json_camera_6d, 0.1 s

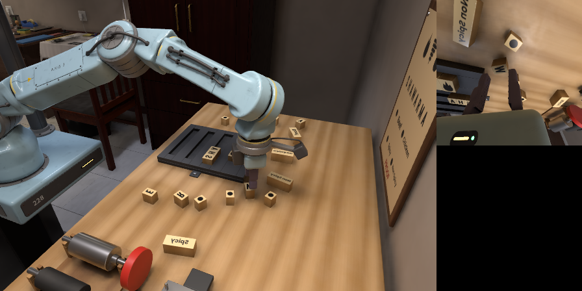R 74 79 612, 4 84 54, 10 53 -84, 34. Base. Camera 449, -1 -84 -54
{"arm": {"position": [0.074, 0.079, 0.612], "rotation": [0.995, -0.082, 0.061, 0.095, 0.532, -0.841], "gripper": 0.034}, "base": [0.000, 0.000, 0.000]}

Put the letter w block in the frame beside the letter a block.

{"arm": {"position": [0.074, 0.079, 0.613], "rotation": [0.995, -0.067, 0.070, 0.095, 0.535, -0.839], "gripper": 0.034}, "base": [0.000, 0.000, 0.000]}
